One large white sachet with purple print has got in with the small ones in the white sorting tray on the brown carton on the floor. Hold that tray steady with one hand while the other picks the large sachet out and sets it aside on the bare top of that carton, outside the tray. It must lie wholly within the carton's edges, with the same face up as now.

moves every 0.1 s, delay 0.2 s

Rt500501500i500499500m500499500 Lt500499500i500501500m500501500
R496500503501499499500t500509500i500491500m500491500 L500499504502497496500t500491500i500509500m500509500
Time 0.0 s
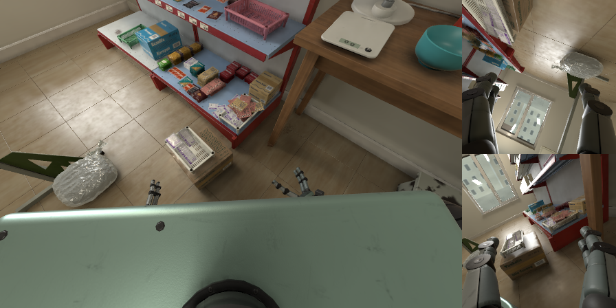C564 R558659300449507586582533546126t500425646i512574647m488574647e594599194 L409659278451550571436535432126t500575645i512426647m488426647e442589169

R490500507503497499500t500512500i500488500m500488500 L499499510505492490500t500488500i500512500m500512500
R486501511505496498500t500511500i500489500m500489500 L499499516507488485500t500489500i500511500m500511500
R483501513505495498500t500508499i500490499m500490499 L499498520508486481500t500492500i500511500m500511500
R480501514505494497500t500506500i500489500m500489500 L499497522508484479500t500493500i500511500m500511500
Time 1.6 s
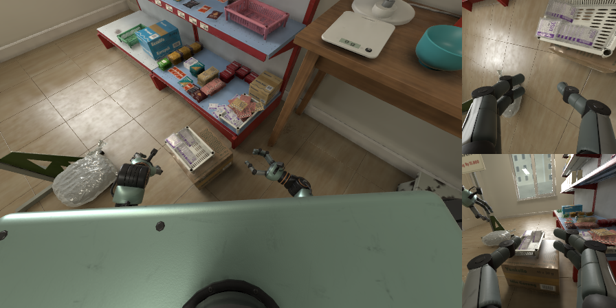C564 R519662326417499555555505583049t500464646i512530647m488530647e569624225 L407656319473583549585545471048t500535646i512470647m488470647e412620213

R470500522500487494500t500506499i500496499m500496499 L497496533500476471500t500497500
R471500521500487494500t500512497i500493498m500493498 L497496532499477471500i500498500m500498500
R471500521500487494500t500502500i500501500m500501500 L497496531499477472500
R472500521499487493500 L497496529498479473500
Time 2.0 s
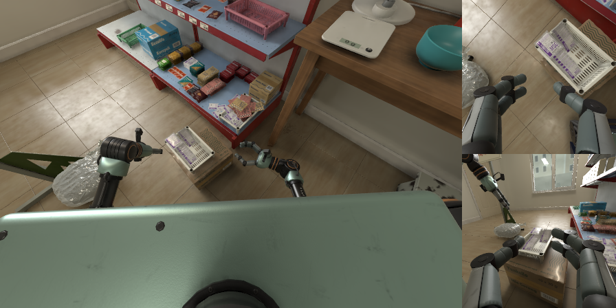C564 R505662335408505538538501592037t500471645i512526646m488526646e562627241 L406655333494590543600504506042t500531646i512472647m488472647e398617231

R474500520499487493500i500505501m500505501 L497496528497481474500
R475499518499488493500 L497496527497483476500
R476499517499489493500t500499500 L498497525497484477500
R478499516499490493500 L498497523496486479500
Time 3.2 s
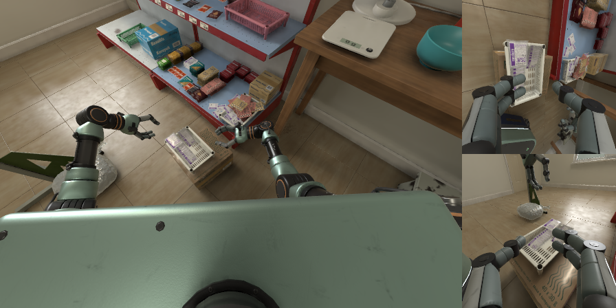C564 R482664352404527501501500600042t500470645i512529646m488529646e547619277 L405653358541582540559443557042t500530646i512471647m488471647e392611256

hold
R501499499
hold
L500498499
R501498500
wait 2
R500500499 L501499499
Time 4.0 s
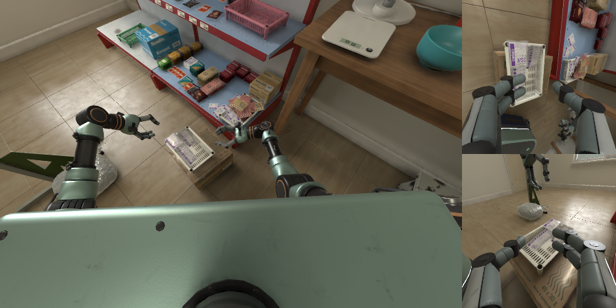C564 R482663352404527501502500600042t500470645i512529646m488529646e547619277 L405653358541582540559443557042t500530646i512471647m488471647e392611256

R500503499e500504500 L501503499e501504500
R500509500e500510500 L500509500e501511500
R500516500e500517500 L500515500e500517501
R500521500e500521501 L500521500e501521500
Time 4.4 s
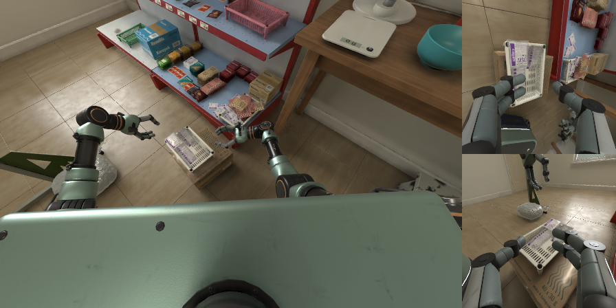C564 R482665352404528502502500600042t500470645i512529646m488529646e547621277 L405654358541582540559443557042t500530646i512471647m488471647e392612256

R501525499e500521502 L501525499e502523500
R501524500e500520502 L501524499e502522500
R501523500e500520502 L500522500e501522500
R500520500e500521501 L500520500e501521501
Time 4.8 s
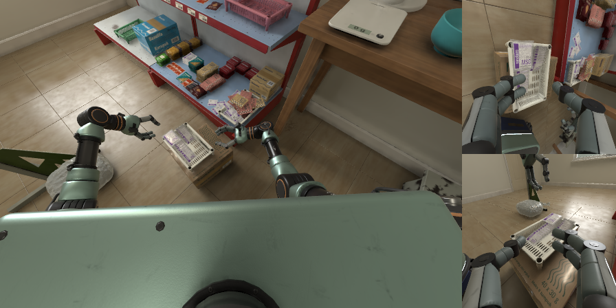C565 R484670348404527501501500600042t500470645i512529646m488529646e550624275 L407659353541582540559443557042t500530646i512471647m488471647e395616252

R500519500e500521500 L500519500e500521500
R500520499e500522499 L501519499e500522500
R500520499e500521500 L500520499e500521500
R500521500e500521500 L500521499e501521500
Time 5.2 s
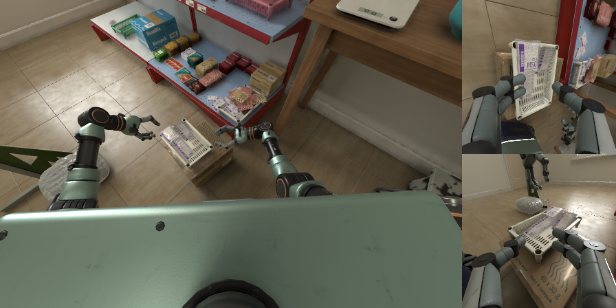C564 R484667352404527501501500600042t500470645i512529646m488529646e550621279 L407656358541582540559443557042t500530646i512471647m488471647e395613256

R500520500e500521500 L500520500e501522501
R501519500e500521499 L501519500e501521501
R501519499e500521500 L501519500e501521500
R500518500e500521499 L500517500e500521500
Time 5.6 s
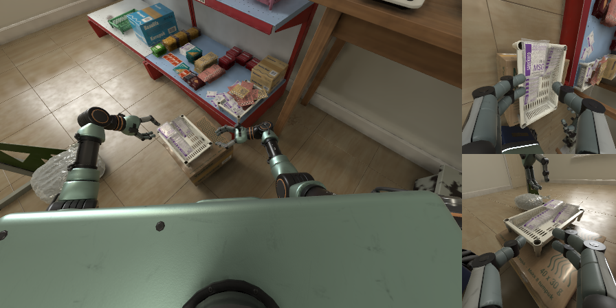C564 R483667351404527502502500600042t500470645i512529646m488529646e548621277 L407656357541582540559443557042t500530646i512471647m488471647e394613255

R500512500e499520497 L500511500e498517500
L500504499
hold
hold
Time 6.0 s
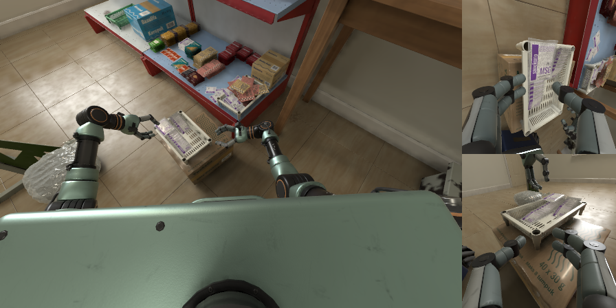C565 R488663347404528502503500600042t500470645i512529646m488529646e552620271 L411653353542582539560443556042t500530646i512471647m488471647e397611251

hold
L501500500
R500500500t500502500i500498500m500498500
R496504499t500503500
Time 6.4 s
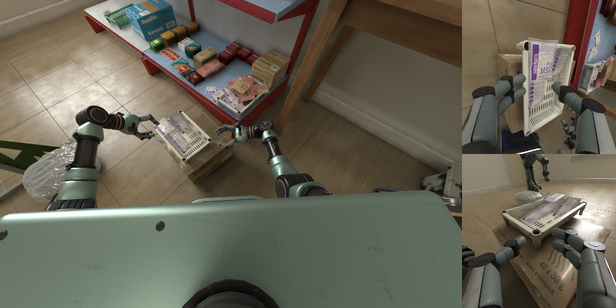C564 R486663353404527502502500600042t500470645i512529646m488529646e551619278 L409652359541582540559443557042t500530646i512471647m488471647e396610257

R492508497500501500500t500501500i500499500m500499500
R489509496t500504499i500497499m500497499
R488509497501501500500t500510497i500492498m500492498
R488507498t500501500i500500501m500500501
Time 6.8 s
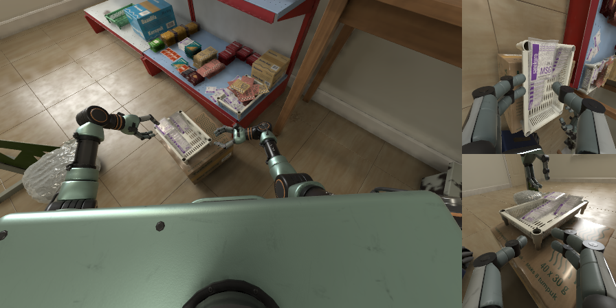C564 R483666352404527502503501600038t500472645i512527646m488527646e549619278 L409652359541582540559443557042t500530646i512471647m488471647e396610257

R488505499t500504500i500497500m500497500
R490503500t500496502i500502501m500502501
R492502500
hold
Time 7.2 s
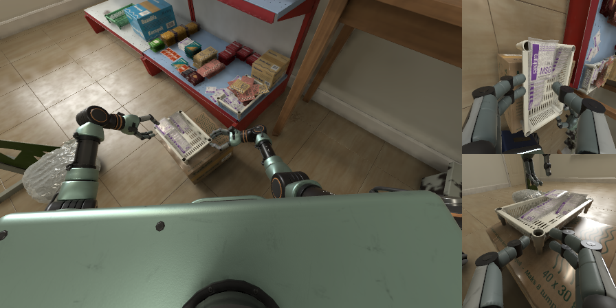C564 R478669352404527503503500600030t500477645i512524646m488524646e546617280 L409652359541582540559443557042t500530646i512471647m488471647e396610257

R498499499
hold
hold
R500501500501500500500t500497500i500503501m500503500
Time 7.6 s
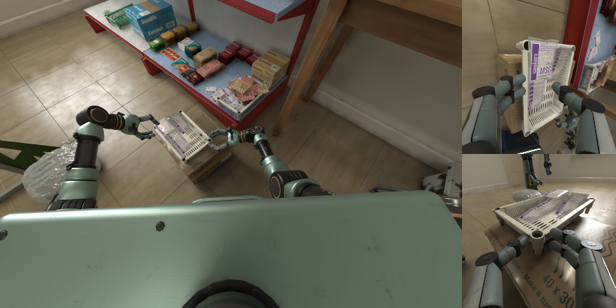C564 R477669351404527503503500600034t500474646i512525646m488525646e546617280 L409652359541582540559443557042t500530646i512471647m488471647e396610257

R500502501502499500500t500493500i500508501m500507500
R499503502503499500500i500509500
R499503502504499500500i500505500m500504500
R498502501504499499500i500501500
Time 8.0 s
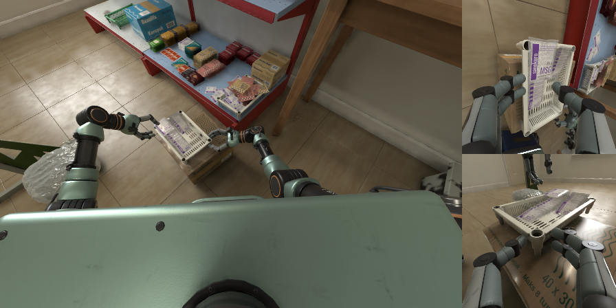C564 R476670352404527503502497600045t500469646i512531647m488530646e546616282 L409652359541582540559443557042t500530646i512471647m488471647e396610257

R497501501504499499500i500499500
R498500501503499500500
hold
hold
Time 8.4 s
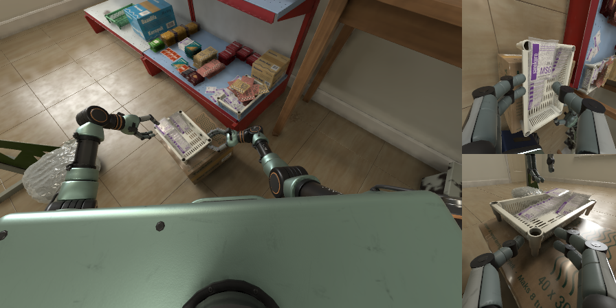C564 R475671353404528503501492600047t500467646i512532647m488531646e545615283 L409652359541582540559443557042t500530646i512471647m488471647e396610257

hold
R500499499t500506501m500497502
Rm500494500
Rt500507500m500493499
Rt500508500m500492499
Rt500508499m500493499
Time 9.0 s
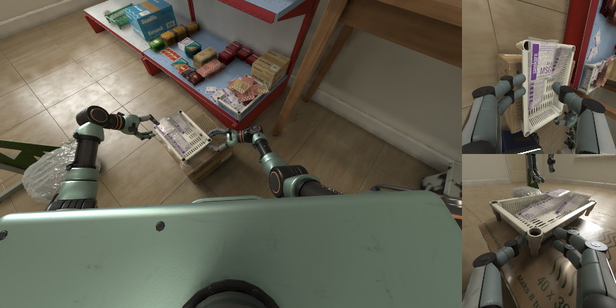C564 R475671353404528503501492600041t500472646i512532647m488528647e545615283 L409652359541582540559443557042t500530646i512471647m488471647e396610257

Rt500508499m500494499
Rt500509499m500494499
Rt500509498m500494499
Rt500509497m500494499
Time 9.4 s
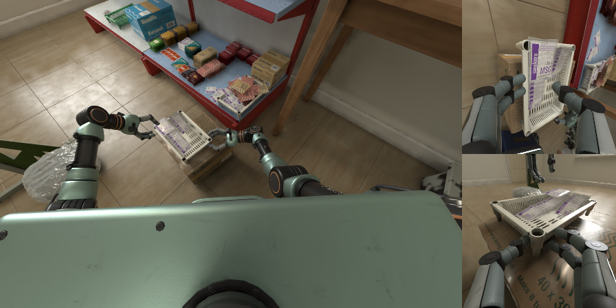C564 R475671352404528503501492600031t500479646i512534647m488520646e545615283 L409652359541582540559443557042t500530646i512471647m488471647e396610257

Rt500509497m500494499
Rt500509497
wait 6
L496507501500498500500
L493516503500497500500
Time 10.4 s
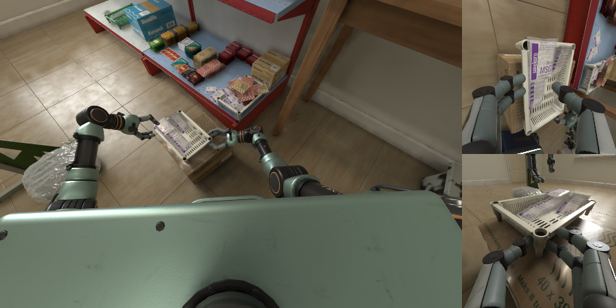C564 R475671353404528503501492600026t500483646i512536647m488517646e545615283 L409652359541582540559443557042t500530646i512471647m488471647e396610257

L492520503500497500500
L492519503501497500500
L495517502
L498514501500499500500
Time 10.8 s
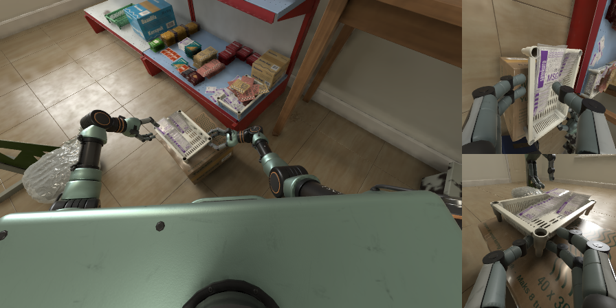C564 R475671353404528503501492600026t500483646i512536647m488518646e545615283 L406660360540582542556442559042t500530646i512471647m488471647e397611258

R500498499 L499512500
L500510499
L501507499
L500505499
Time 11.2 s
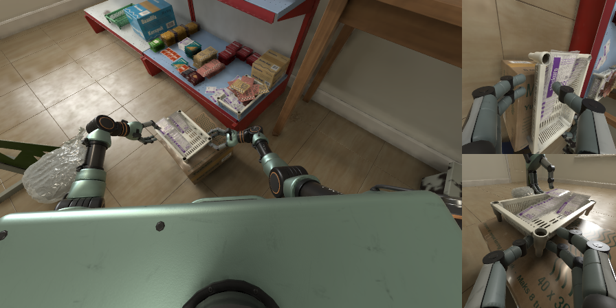C564 R475671352404528503501492600026t500484646i512536647m488518646e545615283 L405666360540582542556442560042t500530646i512471647m488471647e399612259

L499505499
L500504499
L500501499
L498499498
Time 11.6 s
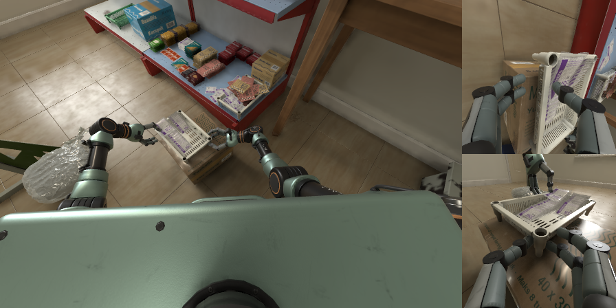C564 R475671352404528503501492600026t500484646i512536647m488518646e545615283 L405669360540582542556442560042t500530646i512471647m488471647e400613259

L497497497
L498497497
L498497496t500500499
L497497496
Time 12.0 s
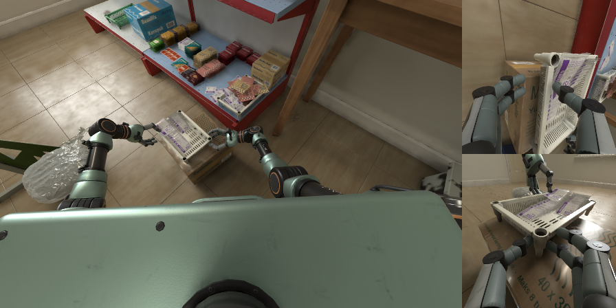C564 R475671352404528503501492600026t500484646i512536647m488518646e545615283 L404669359539582542556442560042t500530646i512471647m488471647e399612258

L497498497
L497499497
L497499496
L497498496
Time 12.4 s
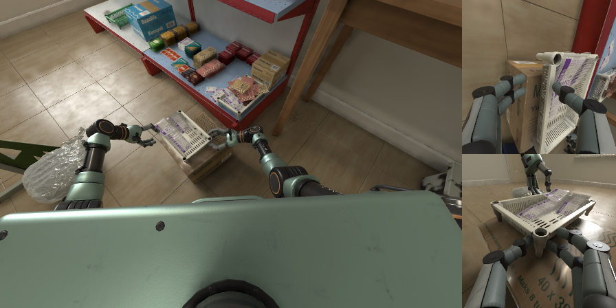C564 R475671352404528503501492600026t500484646i512536647m488518646e545615283 L403669358540582542556442560042t500530645i512471647m488471647e398612257

hold
L500499499
hold
hold
L499496501
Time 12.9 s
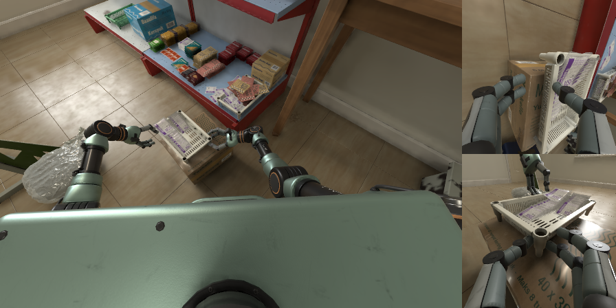C564 R475671352404528503501492600026t500484646i512536647m488518646e545615283 L402669357540582542556442560042t500530645i512471647m488471647e397612256

L499493502500501501500
L501492503
L504493504
L506496505
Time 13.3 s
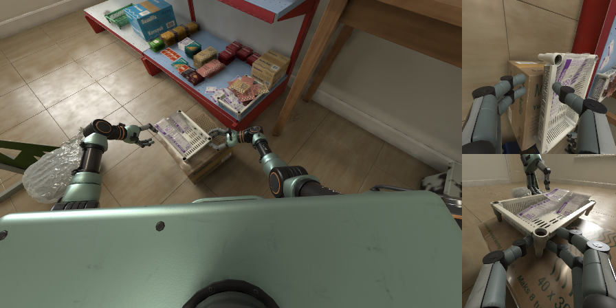C564 R475671352404528503501492600026t500484646i512536647m488518646e545615283 L402667358539582541557443559042t500530645i512471647m488471647e397611256

L506500506
L504504504
L502505502
L501505500
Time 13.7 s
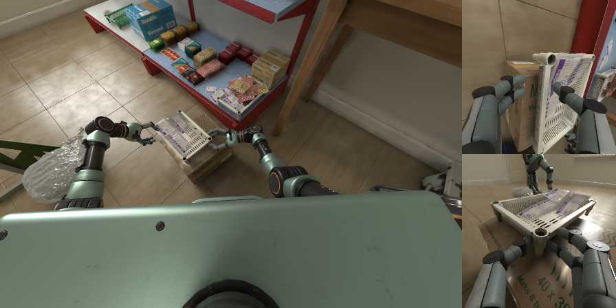C564 R475671352404528503501492600026t500484646i512536647m488518646e545615283 L404667360539582541557443559042t500530645i512471647m488471647e399612259

L500504499
L499502498
L498500497
L497499496t500500501
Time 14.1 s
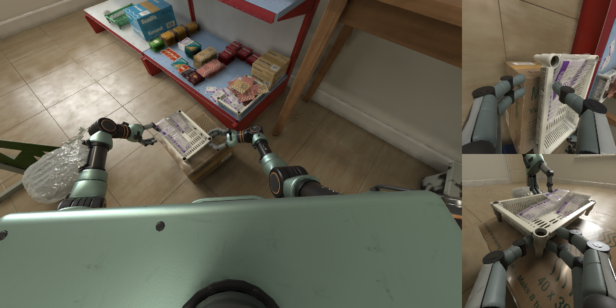C564 R475671352404528503501492600026t500484646i512536647m488518646e545615283 L404669360539582542557443559043t500531645i512471647m488471647e400612259

L497498496t500499501
L497498496
L497499496t500498500
L497499497t500497499
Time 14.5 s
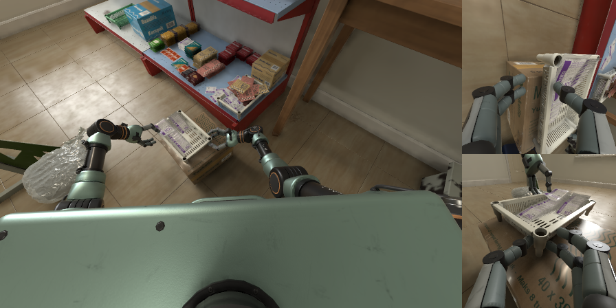C564 R475671352404528503501492600026t500484646i512536647m488518646e545615283 L402669358539582541557443559044t500532646i512471647m488471647e398612257

L497499497
hold
Lt500497499
hold
